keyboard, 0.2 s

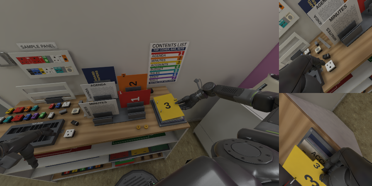R 271 508 449, -96 25 -15, 20 95 24, 0, tips 16 41 124, 21 53 125, 3 51 125, -12 48 121, -27 49 110. L -393 436 135, 0 100 0, 8 0 -100, 96, tips 15 12 123, 21 -106 124, 4 -106 125, -13 -107 122, -28 -104 102. Base. Camera 579, 0 67 74, 100 -1 0

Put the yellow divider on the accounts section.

R> a1 r1 l2 thumb -1 -7 5 index 1 6 4 middle -1 2 0 ring 0 2 1
